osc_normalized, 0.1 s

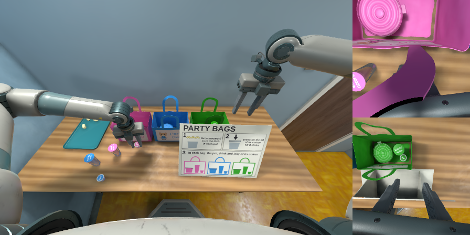R 497 -292 289, 1 0 -100, -14 -99 0, 54. L 451 219 70, 0 0 -100, 18 -98 0, 31. Base. Head 0 49. Camera 134 0 663, 66 0 -75, 0 -100 0

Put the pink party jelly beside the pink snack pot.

[0.000, 0.000, 0.000, 0.000, 0.000, 0.000, 0.16, 0.000, -0.001, 0.145, 0.000, 0.000, 0.000, 0.60, 0.000, 0.000, 0.000, 0.000, 0.000]
